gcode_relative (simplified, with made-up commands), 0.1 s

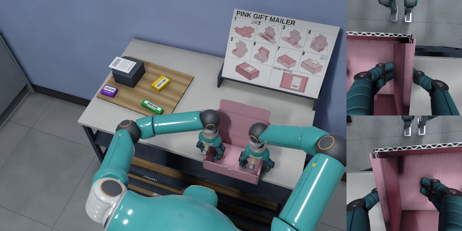R 447 -124 872, 1 -5 -100, 1 100 -5, 67, tips 0 -42 145, 12 42 147, -12 41 147. L 444 65 874, 0 0 -100, 1 100 0, 27, tips 0 17 146, 12 -28 147, -12 -28 147. Base. Camera -259 -159 2129, 53 28 -80, 37 -93 -8

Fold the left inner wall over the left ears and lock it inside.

T1 G91 G1 X0.0 Y0.0 Z0.0 A0.0 B0.0 C0.0 S72.8
T2 G91 G1 X0.0 Y0.0 Z0.0 A0.0 B0.0 C0.0 S0.1
T2 M100 (thumb) 0.0 -9.2 -3.9
T2 M100 (index) 0.0 8.2 -2.4
T2 M100 (middle) 0.0 8.2 -2.9
